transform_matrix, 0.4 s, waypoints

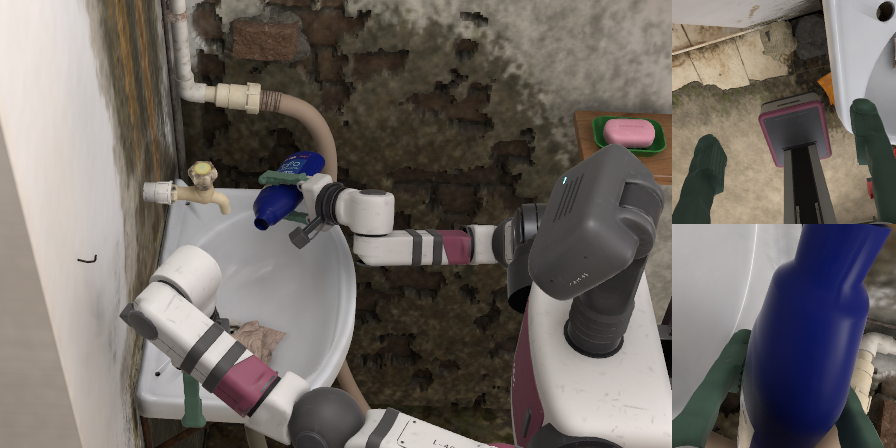R 462 -526 920, 78 -51 -36, 25 -28 93, 48. L 530 -59 1018, 0 0 -100, 0 -100 0, 100. Camera 353 801 2209, 0 -70 -71, -100 -3 3
right matrix: 0.572 0.250 0.781 0.462 0.815 -0.279 -0.508 -0.526 0.091 0.927 -0.364 0.920; gripper: 0.048
left matrix: 1.000 0.000 -0.001 0.530 0.000 -1.000 0.001 -0.059 -0.001 -0.001 -1.000 1.018; gripper: 0.100

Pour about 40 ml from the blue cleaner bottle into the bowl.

right matrix: 0.566 0.265 0.781 0.464 0.822 -0.256 -0.509 -0.526 0.065 0.930 -0.362 0.921; gripper: 0.040
left matrix: 1.000 0.000 0.000 0.529 0.000 -1.000 0.000 -0.059 0.000 0.000 -1.000 1.018
